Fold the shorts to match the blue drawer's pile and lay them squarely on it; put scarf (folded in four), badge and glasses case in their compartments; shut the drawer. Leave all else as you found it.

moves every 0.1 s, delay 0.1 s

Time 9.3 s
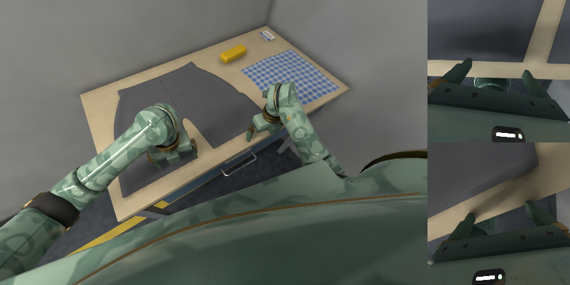C563 R547642330500600500594501535110e580607269 L470629298500600500594501535110e415593255 E480563

hold
B497499501
B490497504
B480494508
R501499498 L501499498 B469490512
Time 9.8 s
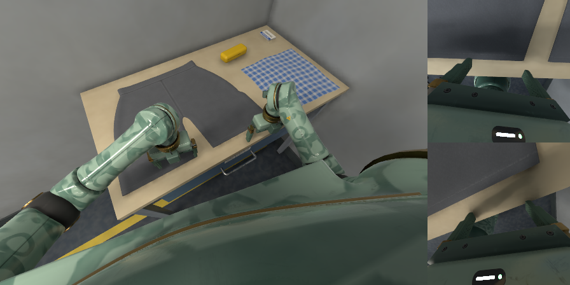C563 R547642330500600499594500535110e581607269 L470630298500600499594500535110e416593254 E480563

B460487515
B453485518
B446483521
B443482523
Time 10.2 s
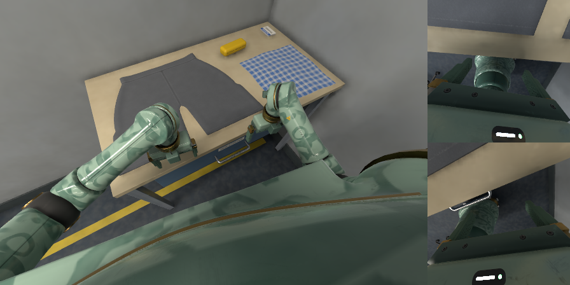C563 R547642330500600499594500535110e580607269 L470630298500600499594501535110e415593255 E480563

B440481524
B439481523
B441481522
B445482522
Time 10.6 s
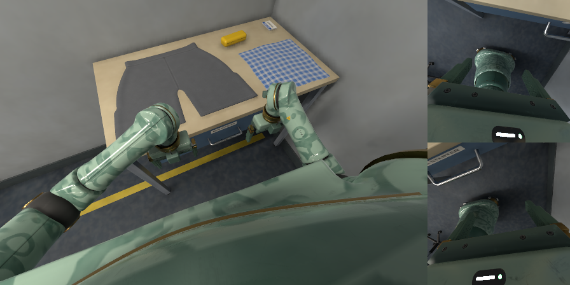C563 R547642330500600500594500535110e580607270 L470629298500600500594500535110e415593255 E480563

B450484520
B456486517
B463488514
B473492511
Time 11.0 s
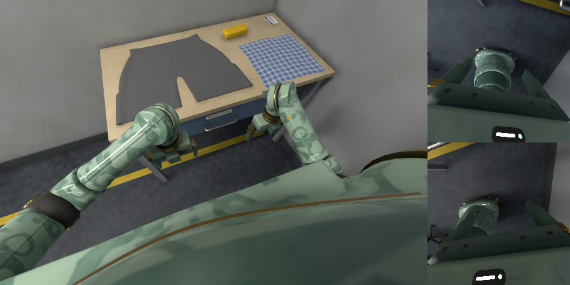C563 R546642331499600500594501535110e580607270 L470629298499600500594501535110e415593256 E480563

B482495507
hold
hold
hold
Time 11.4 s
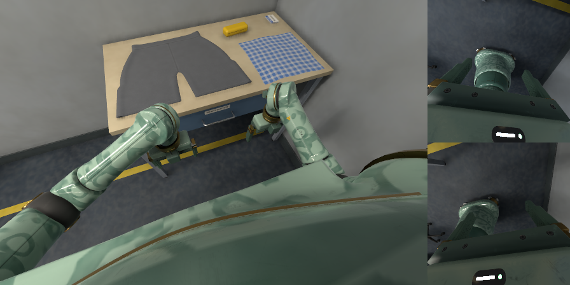C563 R546642330500600500594501535110e580607270 L470629298500600500594501535110e415593255 E480563

hold
hold
R498501501502497499500 L497499498
R495504504505494498493 L492498497
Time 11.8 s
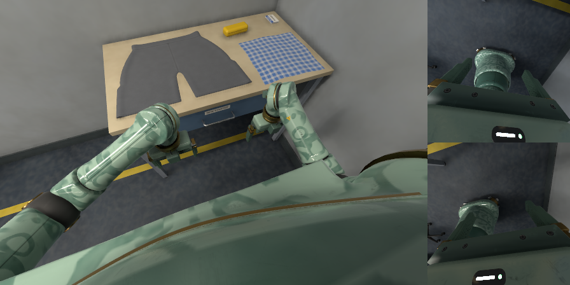C563 R546642331500600501593500536110e580607269 L469629298500600500594501535110e414593255 E480563

R492505506508491496500 L488497496
R491506508510489495488 L486497494
R491507509511488495500 L485497494e483494495
R490507509510488495495 L485497494
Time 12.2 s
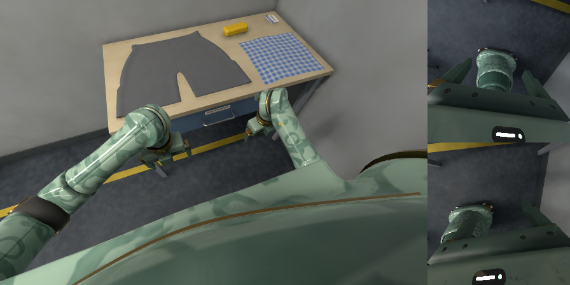C563 R543645334505599515586488549098e575610265 L464628296500600500594500535110e409592252 E480563

R490507508510488495500 L485496494
R490507508511488495496e493503488 L485496494
R490506508511488496500 L485497494
R490506509510488496495 L485497494500500500500
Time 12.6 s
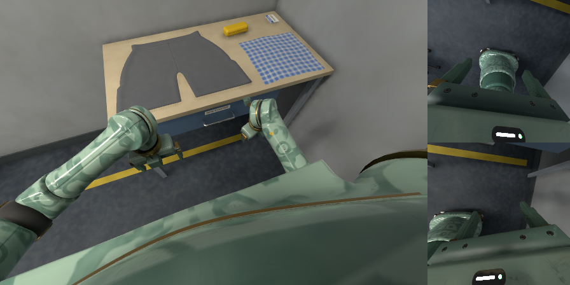C563 R538648338508595531575474561089e571611260 L457627293500600500594500535110e403590249 E480563

R490507509511488495500 L484497494
R490506509511488495496 L484497493e489498488
R490506508511488495500 L484497493
R489506508511488495495 L485496494
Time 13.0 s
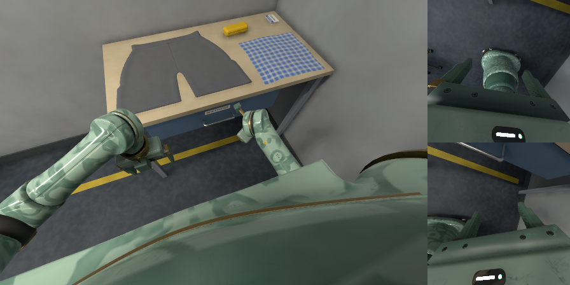C563 R534651342508588546561459568080e570611256 L450626290500600500594500535110e398589245 E480563

R489506508510488495500 L485497494
R489506508510488496495 L484497494
R489506508511488496500e506499497 L485497494
R489506508511487495496 L485497494
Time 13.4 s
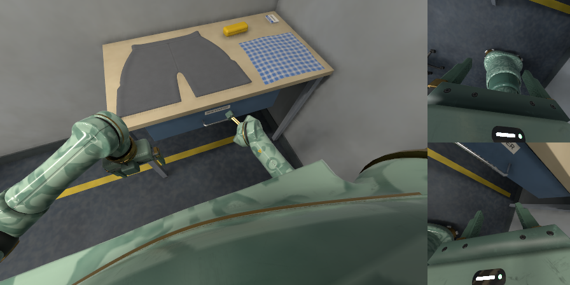C563 R529654345504580560545445570070e570611254 L444624288500600500594500535110e393586240 E480563

R489505508511487495500 L484497494
R488505508510488496495 L484496494e492498487
R488506507510488496500 L485496494e492498487
R489505508511488495495 L485497494
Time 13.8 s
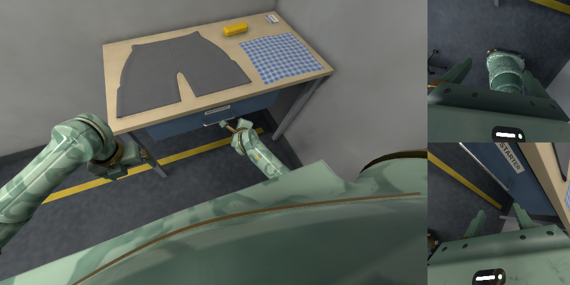C563 R524656349497569572528432567061e572611254 L437623285500600500594500534110e389585235 E480563

R489505507511488495500 L485497494
R488505507510488495496 L484497494
R488506507510487495500 L484497494
R488506507511487495495 L485497494501500500500
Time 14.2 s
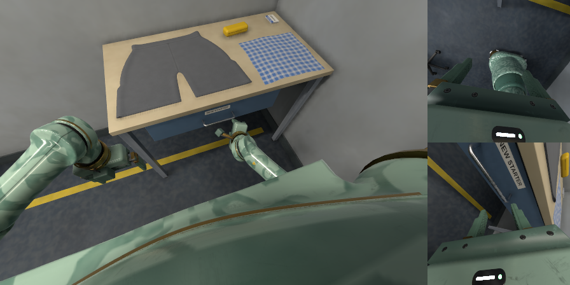C563 R519659352488558581511420559052e572611254 L431622283500600499594500535110e385582230 E480563

R488505507511488496500 L485497494
R487504507510488496496 L484496493
R488505507510488495500 L485496494e494496488
R488505506510488495497e483503495 L485497494
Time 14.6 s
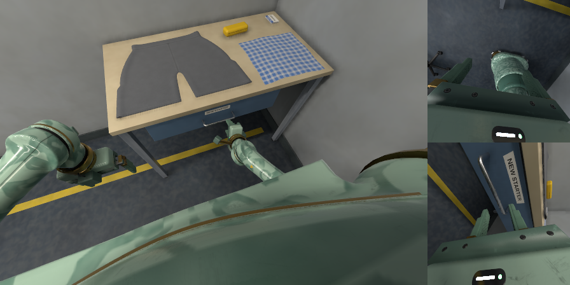C563 R513661355476546586495411546043e570611255 L424620280500600500594500535110e381580224 E480563

R490504504508490496500e478503491 L488498495
R493503502506493497500 L491498496
R496502501503496499500 L495499498
R499501500
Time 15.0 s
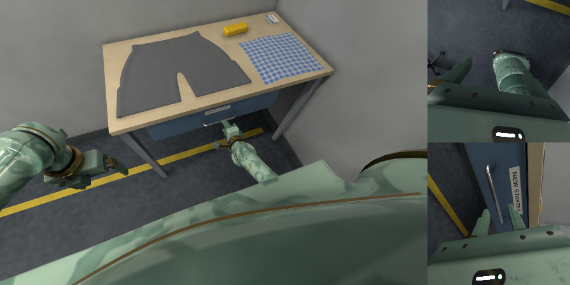C563 R510663356468539586487408537040e563612253 L420620279500600500594500535110e380579220 E480563

L500499500
hold
hold
hold
R500500501501500500497
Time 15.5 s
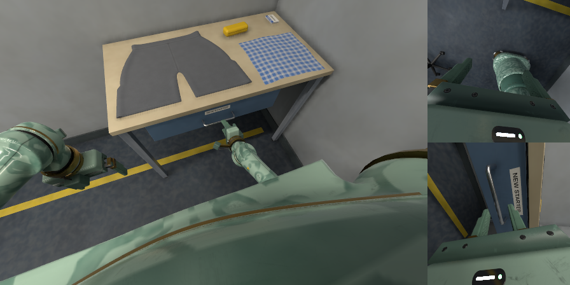C563 R510663356468539586487408537040e563612253 L420620279500600500594500535110e380578220 E480563

R499501503
R498502504
R498502505
R498503505500500500496
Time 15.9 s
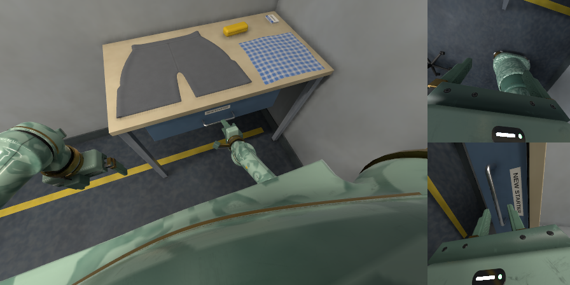C563 R510664358468538587487408536037e560612253 L420620279500600500594500535110e380578220 E480563

R499503505e492500503
R499502505e491500502
R498502504e491500502
R498502504e492500503
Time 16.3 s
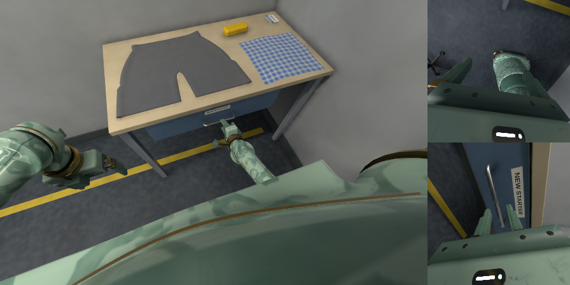C563 R509665360468538587487408536033e556612254 L420620279500600500594500535110e380578220 E480563

R498503505e491500503
R499502505e491500503
R498503504e491499503
R498503505e489499504
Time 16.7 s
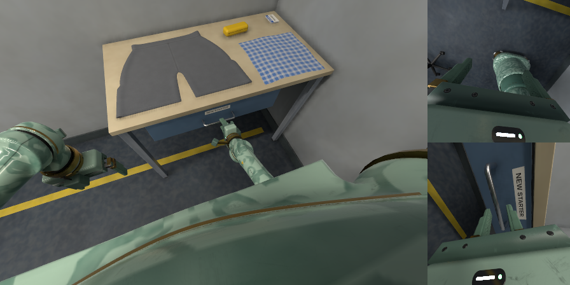C563 R508666362468538587487408536033e552612255 L420620279500600500594500535110e380578220 E480563

R498503506e489499505
R498502504e493499504
Re498499502
hold
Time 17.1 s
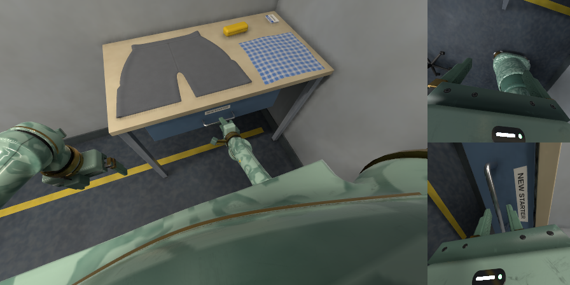C563 R507667364468538587487408536033e549612257 L420620279500600500594500535110e380578220 E480563

hold
hold
R500500500500500500467
hold
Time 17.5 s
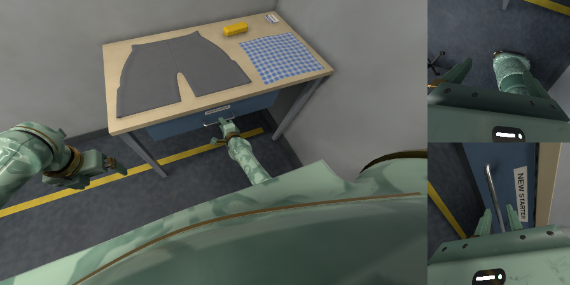C563 R507667364468538587487408536016e549612257 L420620279500600500594500535110e380578220 E480563

hold
hold
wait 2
R496491507501500500532
R492486510500499501500e548499532
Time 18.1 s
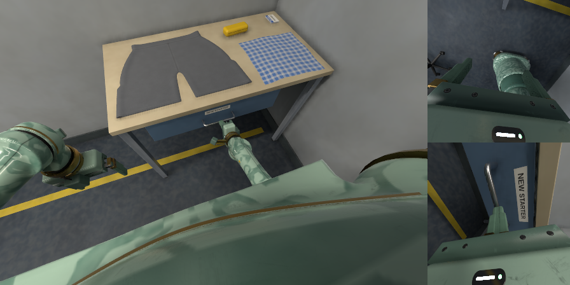C563 R507667364468538587487408536000e550612258 L420620279500600500594500535110e380578220 E480563

R500499499495500498500e568493544
R504508498500501499500e472500484
R503505499503500501500e444505464
hold
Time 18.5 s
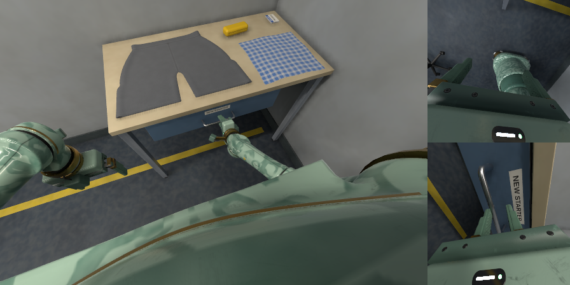C563 R506665365468541586486409539032e565611268 L420620279500600500594500535110e379578220 E480563

R503503499504500501500e442505463
hold
hold
R500501502499501500500
